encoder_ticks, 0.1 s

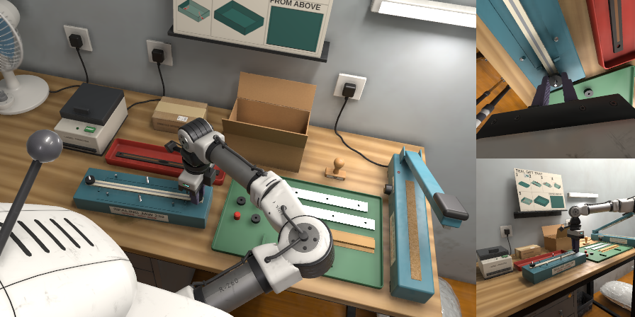R joints 58 109 -87 115 109 -85 155, 672 11 76, -1 0 -100, 99 -15 -1, 23. Torso joints 503. Base. Camera 58 -219 945, 66 14 -74, 26 -97 5
2713,3284,1061,3362,3284,1082,3812,23,503,0,0,2048

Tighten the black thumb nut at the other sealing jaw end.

2710,3292,1057,3361,3287,1084,3880,38,503,0,0,2048
